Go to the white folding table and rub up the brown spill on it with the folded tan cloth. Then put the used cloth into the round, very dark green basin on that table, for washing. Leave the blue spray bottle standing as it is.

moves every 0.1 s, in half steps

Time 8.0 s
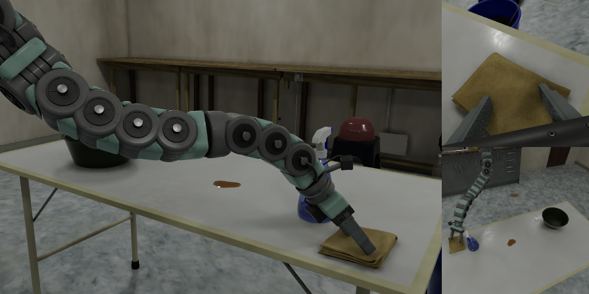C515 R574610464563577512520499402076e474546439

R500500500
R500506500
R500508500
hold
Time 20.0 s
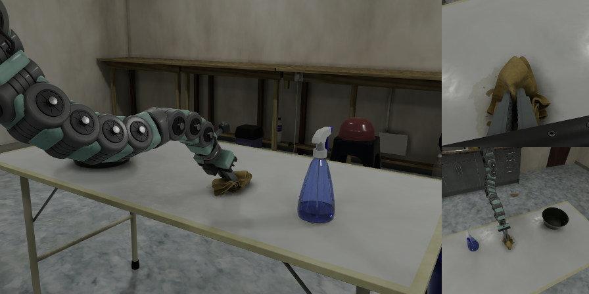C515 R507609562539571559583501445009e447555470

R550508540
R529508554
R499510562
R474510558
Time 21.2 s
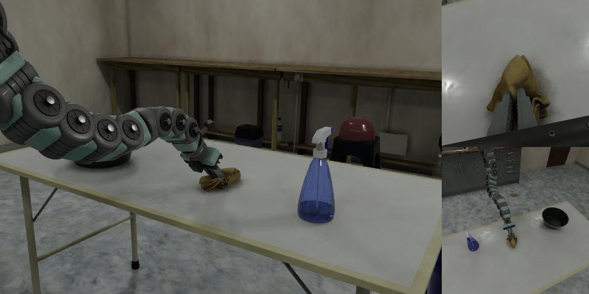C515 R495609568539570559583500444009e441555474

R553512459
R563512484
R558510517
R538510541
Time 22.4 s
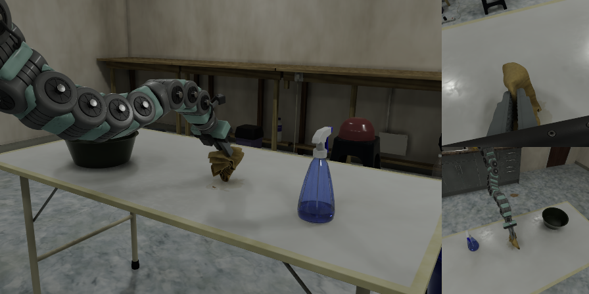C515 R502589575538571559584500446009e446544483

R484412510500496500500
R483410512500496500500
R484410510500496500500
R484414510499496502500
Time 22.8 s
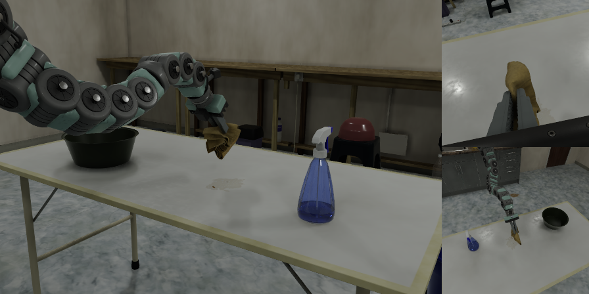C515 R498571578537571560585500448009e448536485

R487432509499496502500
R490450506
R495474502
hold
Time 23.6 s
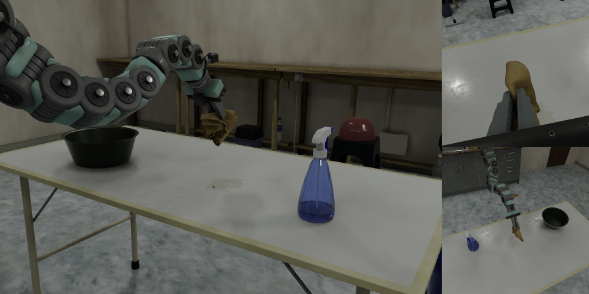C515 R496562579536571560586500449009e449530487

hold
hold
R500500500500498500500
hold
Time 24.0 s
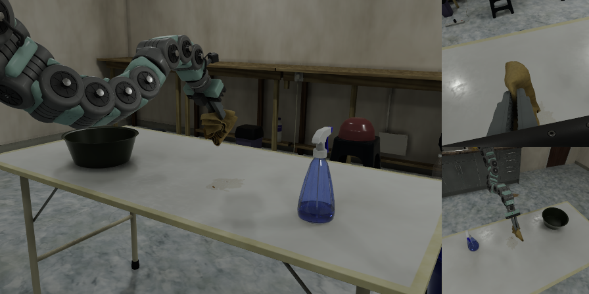C515 R496562579536571561586500449009e449530487

hold
hold
hold
hold
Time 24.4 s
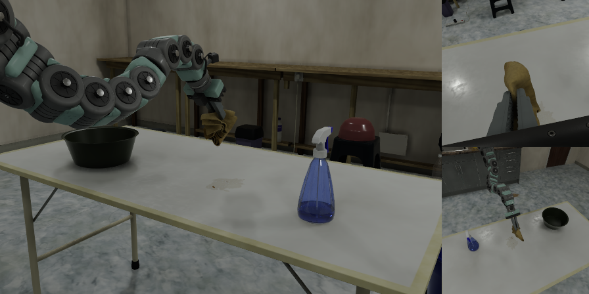C515 R496562579536571561586500449009e449530487

hold
hold
hold
hold
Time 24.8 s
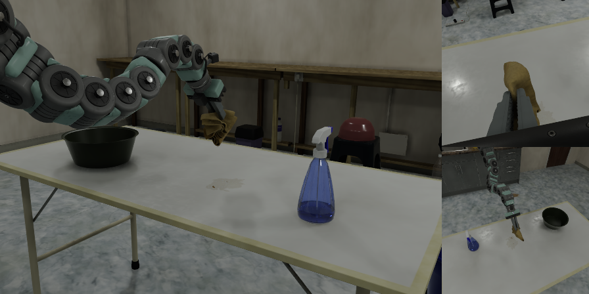C515 R496562579536571561586500449009e449530487

R497520492
R495544482
R492572467501502498500
R490590457
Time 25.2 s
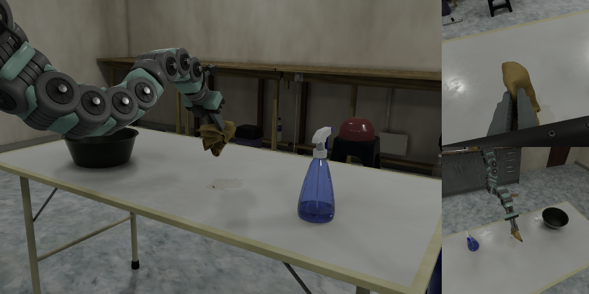C515 R495573574537571560585500448009e448536482

R487600454502502501500
R489598454502502501500
R486596455501504498500
R487596458
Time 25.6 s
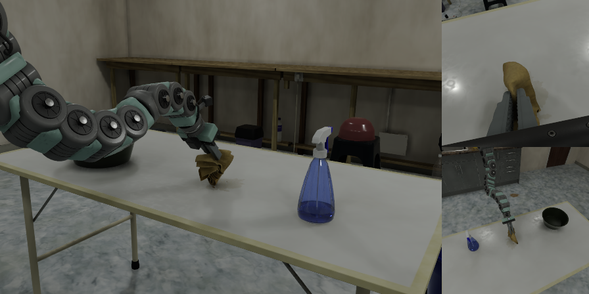C515 R492594564539571559584500446009e444550471

R490588471500502500500
R496572485
R498552495
R499534497
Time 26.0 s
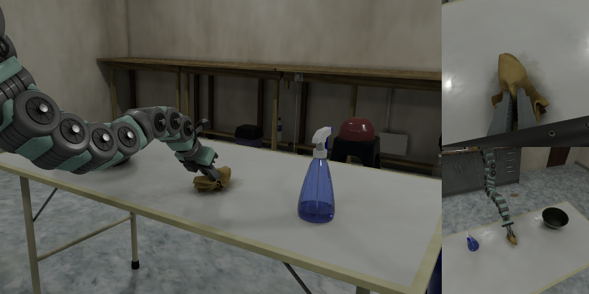C515 R492607561539570559584500445009e440557467

R501516498
R500506500500500500500
hold
hold
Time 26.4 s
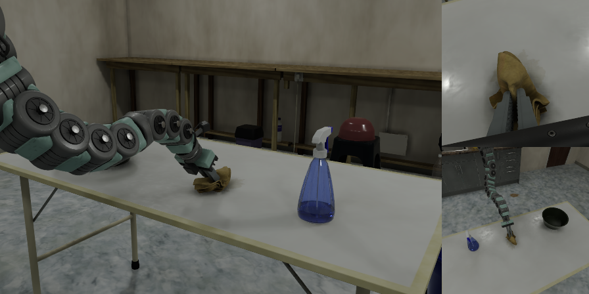C515 R492608561539570559583500445009e440558467

hold
hold
R506504496
R514506494499502502500
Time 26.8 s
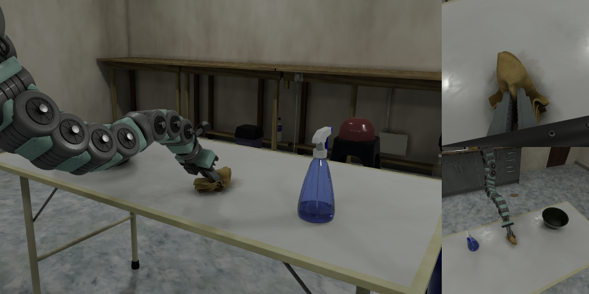C515 R492609561539570559583500445009e440558467

R528506502
R540506522
R545506540
R539506552
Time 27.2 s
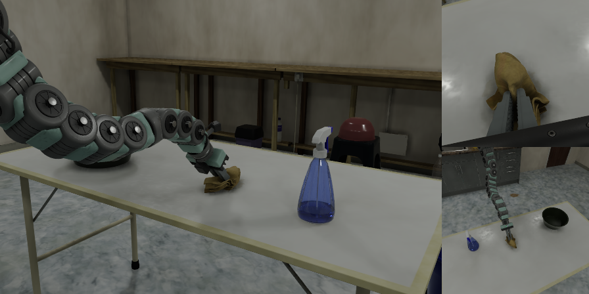C515 R501609567539570559583500444009e443555473

R525506559
R508506562
R484510541
R460508509
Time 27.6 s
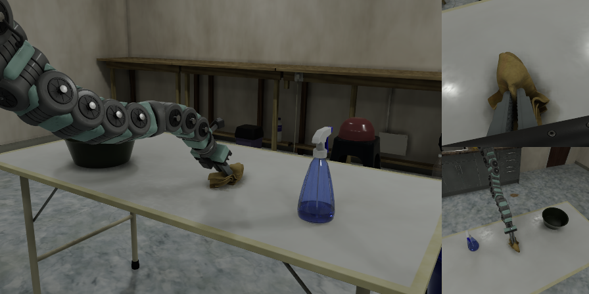C515 R501609577540570559583500444009e442550487

R448510475
R449510455
R456510445
R463510440
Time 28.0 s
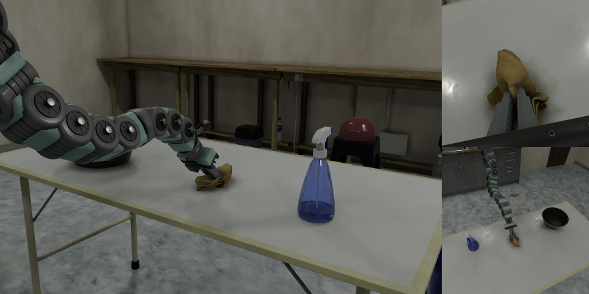C515 R492609568540570559583500444009e439556476

R478510440
R500510445
R521512466
R541510498
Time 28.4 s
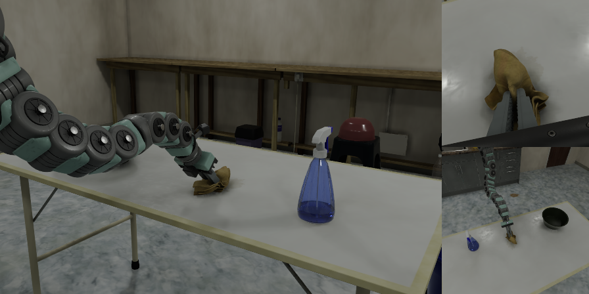C515 R493610560539570560583500444009e440559465

R549510526
R550510544
R537508551
R526508557
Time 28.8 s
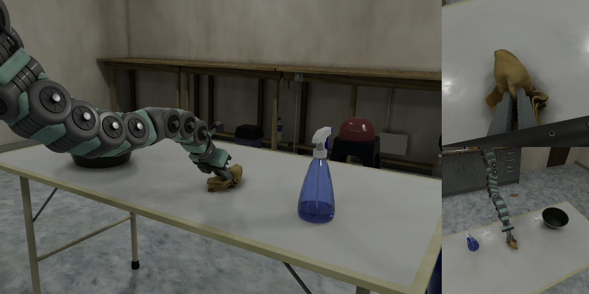C515 R502610570540570559583500444009e443554477

R508508553
R481510540
R458508513
R449510482
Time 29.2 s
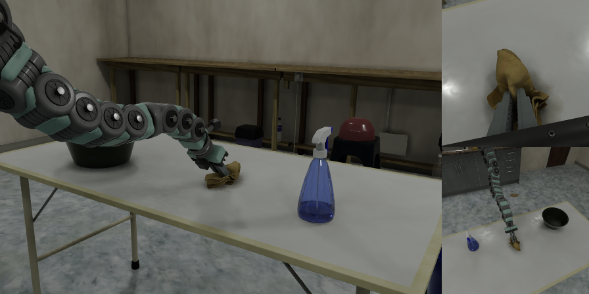C515 R498610576540570559583500444009e441551486

R450510456
R456512445
R464510440
R472512435
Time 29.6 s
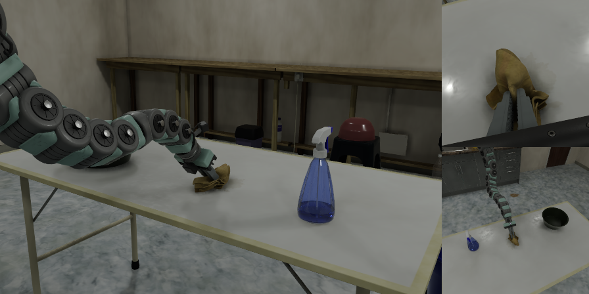C515 R490610566540570559583500444009e438557472

R494512444
R523512467
R546510498
R554510522
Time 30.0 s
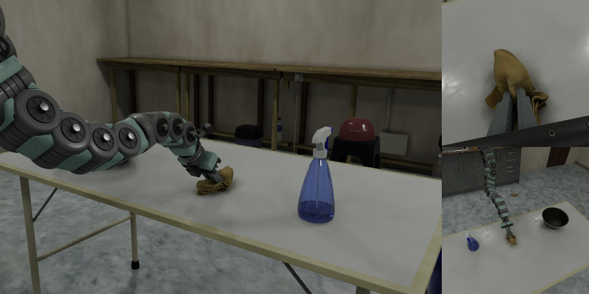C515 R496610562539570560583500444009e441558467

R547510541
R537510551
R526508557
R511508559
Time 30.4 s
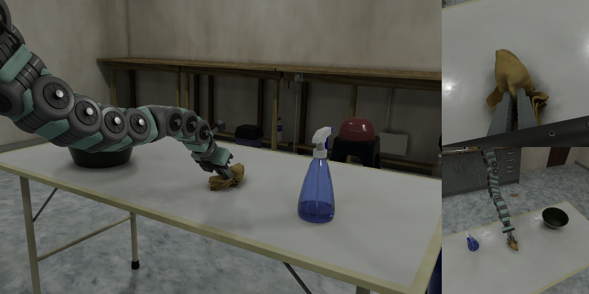C515 R503610573540570559583500444009e443552481

R497494547
R489470528497498501500
R490444511
R492424507
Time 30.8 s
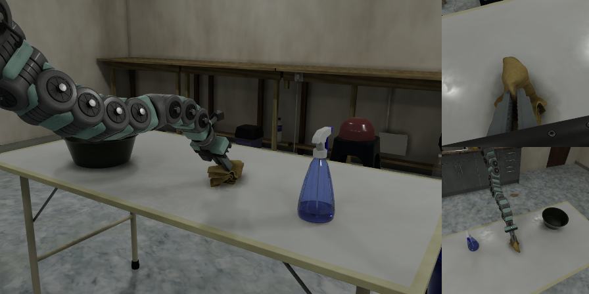C515 R501602578539571558583499444009e443547488

R488420507501496503500
R485418508
R485414508500496500500
R482414509500496500500
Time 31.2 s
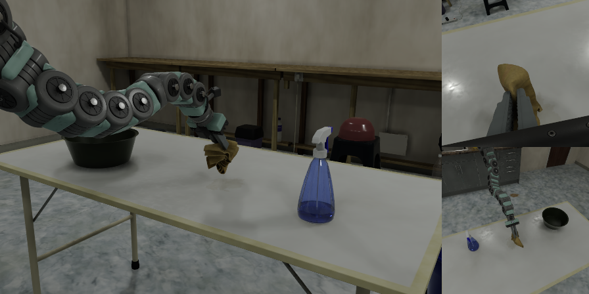C515 R499586579538571559584500446009e445542487

R481414511500496500500
R481416511500496500500
R481422511499496502500
R486438506499496502500
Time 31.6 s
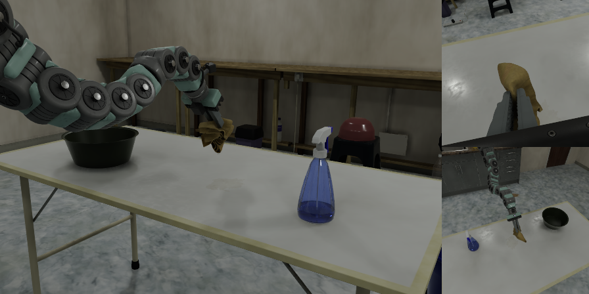C515 R494568581537571560585500448009e446534488

R491458505
R494480504
hold
R500500500
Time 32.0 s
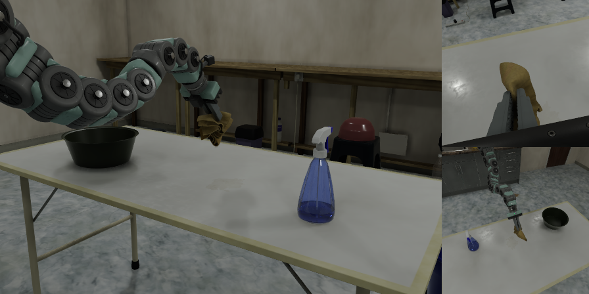C515 R493564582536571561586500449009e446532489

hold
hold
hold
hold
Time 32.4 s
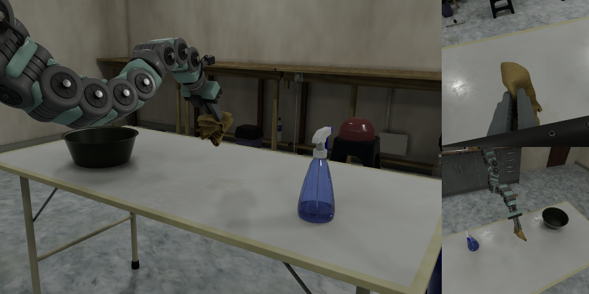C515 R493564582536571561586500449009e447531489

hold
hold
hold
hold
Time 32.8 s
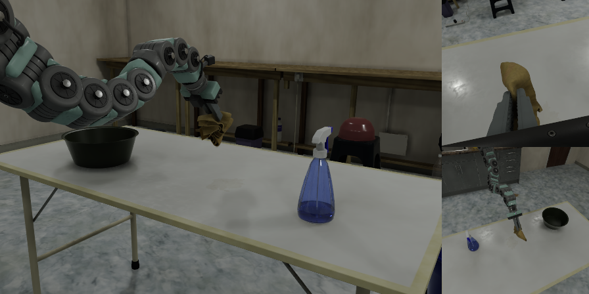C515 R493564582536571561586500449009e447531489

hold
hold
hold
hold
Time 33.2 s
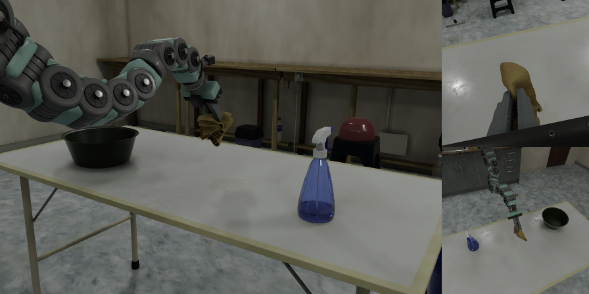C515 R493564582536571561586500449009e447531489

hold
hold
hold
hold
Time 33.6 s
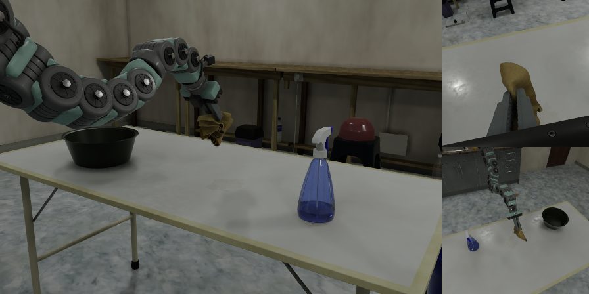C515 R493564582536571561586500449009e447531489

hold
hold
hold
hold
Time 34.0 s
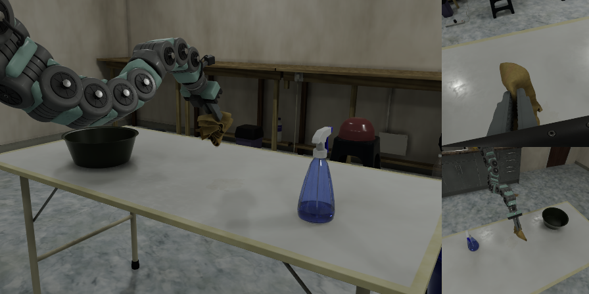C515 R493564582536571561586500449009e447531489

hold
hold
hold
R477496511500496500500
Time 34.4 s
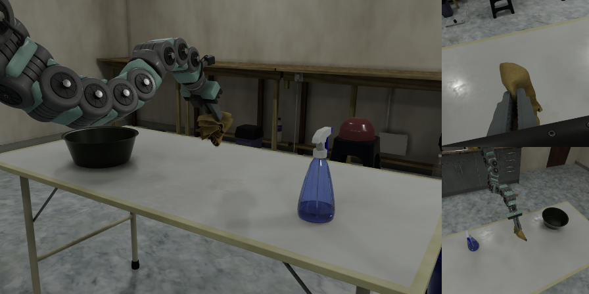C515 R493564582536571561586500449009e447531489

R452490521500492500500
R424486532497488501500
R408484538497484501500
R398482544499482502500
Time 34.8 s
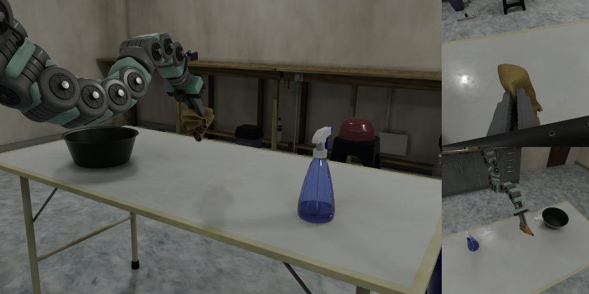C515 R476561589530572563590500457009e441531493

R397484543499482502500
R399482542497484501500
R399482542497484501500
R399484542499484502500
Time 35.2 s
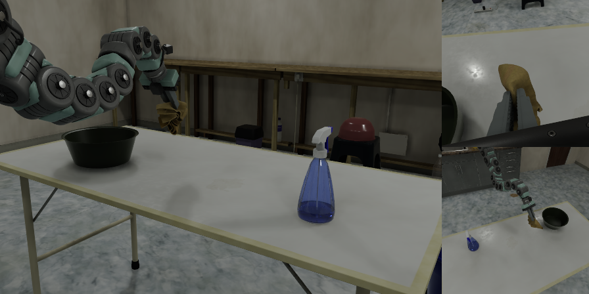C515 R455557597523573565594500467009e431529500

R398488540499482502500
R400494540497482501500
R398498541497482501500
R395502542497484501500
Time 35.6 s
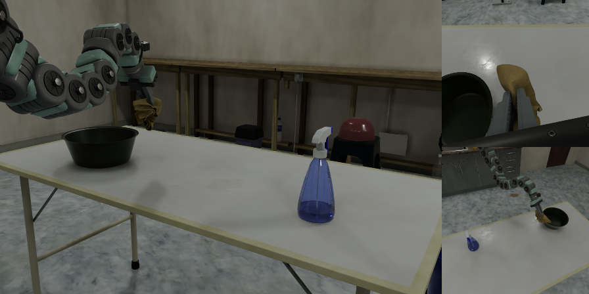C515 R433556606514574566598500479009e420527507

R398504541498484499500
R399504542500484500500
R400508540500484500500
R398510540497482501500
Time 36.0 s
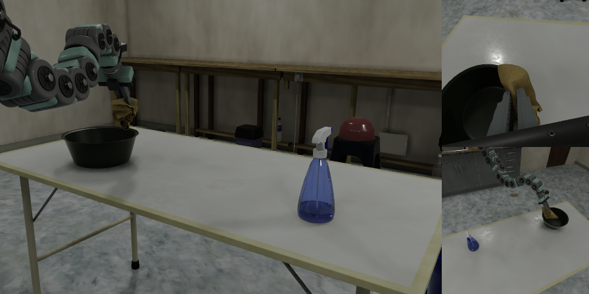C515 R412558614507575566599500490009e407525514

R398510541497482501500
R400518540498484499500
R406532534498486499500
R430560526497488501500
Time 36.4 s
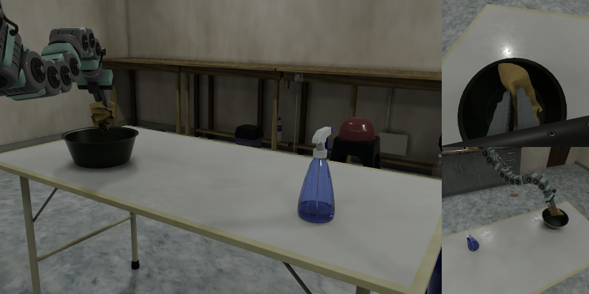C515 R391563622500576565600500501008e394523520

R459588516496492500500
R482606505493494501500
R488604501495496502500
R497592501496498500500
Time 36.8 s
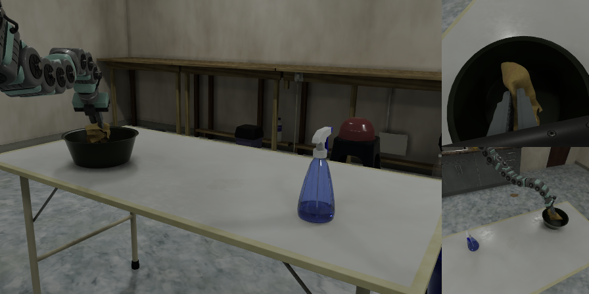C515 R387584623497579561600500504008e389527523

R499580497
R501562498497500501500
R501544498497500501500
R503524499
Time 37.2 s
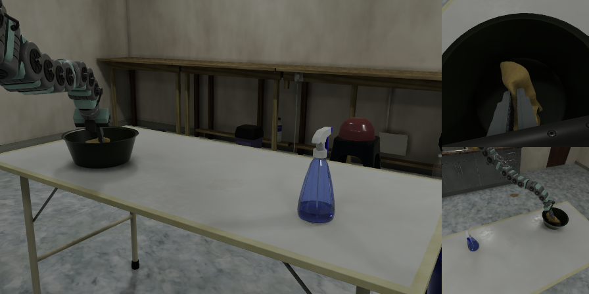C515 R386596623497580559600500504008e388528524

hold
hold
hold
hold
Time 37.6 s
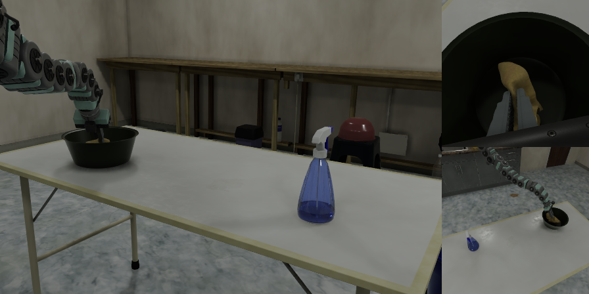C515 R386596623498580559600500504008e388528524

hold
hold
hold
hold
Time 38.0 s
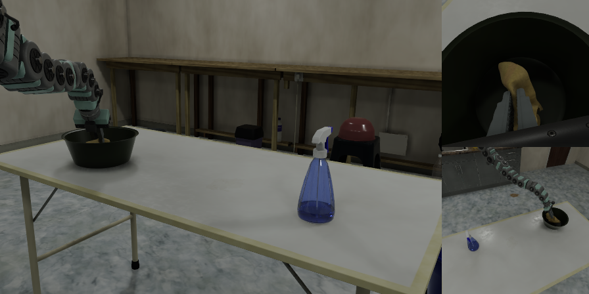C515 R386596623498580559600500504008e388528524

hold
R498500499500500500540
R498500499500500500540
R500500500500498500540
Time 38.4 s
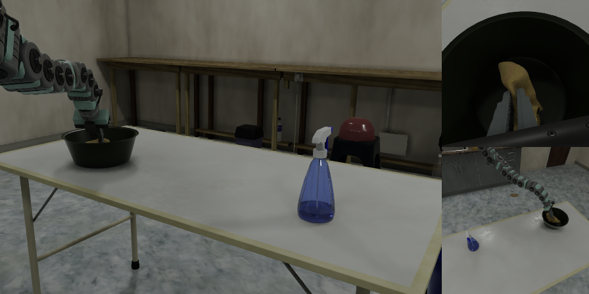C515 R386596623498580559600500504008e388528524

R502500501500498500540
R500500500500500500540
R498500499500500500538
hold
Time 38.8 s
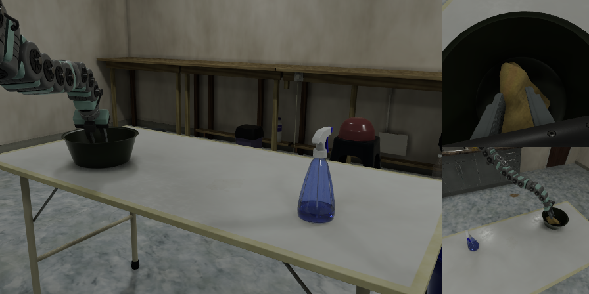C515 R386596623498580559600500504039e388528524

hold
hold
hold
R500494500500500500540
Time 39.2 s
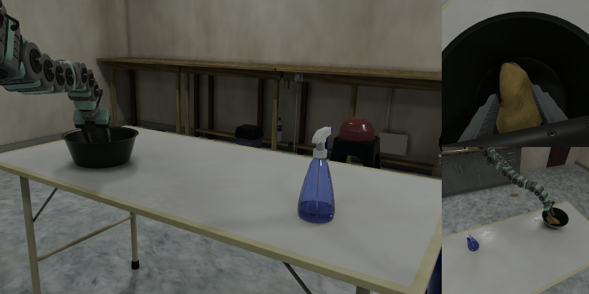C515 R386596623498580559600500504059e388528524

R500476500500500500540
R499452502500500500540
R499424502500500500537
R501408494
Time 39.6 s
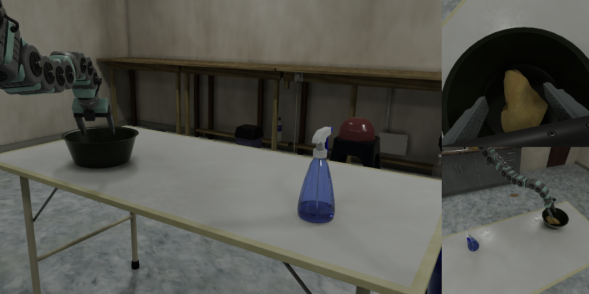C515 R386584623498580560600500504095e389527524

R503398486500500500500
R502396477
R501398467502500501500
R501408462503500499500
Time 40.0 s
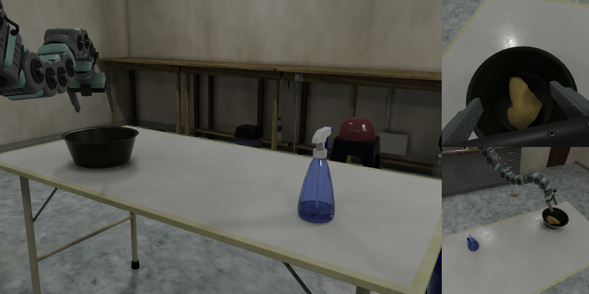C515 R386562617498579561600500504110e390523521

R501430462503500499500e517484484
R502450474e517484488
R502474487
hold
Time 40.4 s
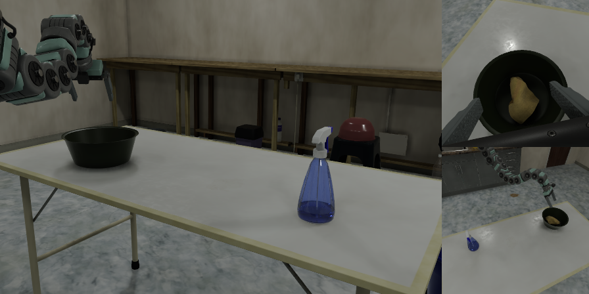C515 R387554612498579562600499504110e393521518

R500496500
hold
hold
hold
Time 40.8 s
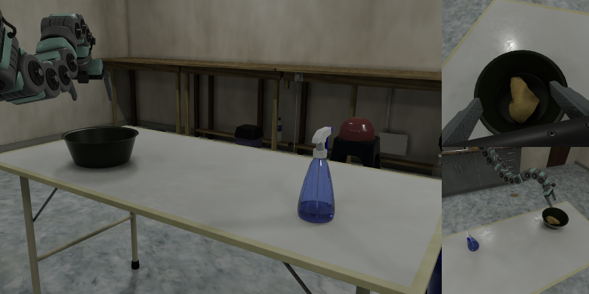C515 R387554612498579561600500504110e393520518

hold
hold
hold
hold
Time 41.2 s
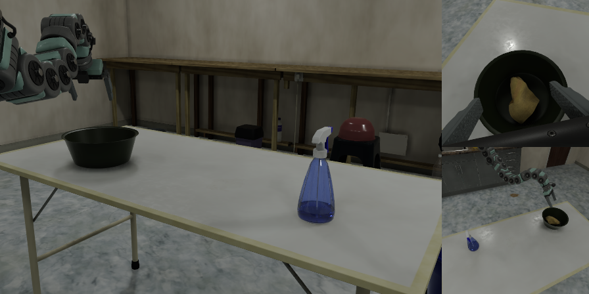C515 R387554612498579561600500504110e393520518

hold
hold
hold
hold
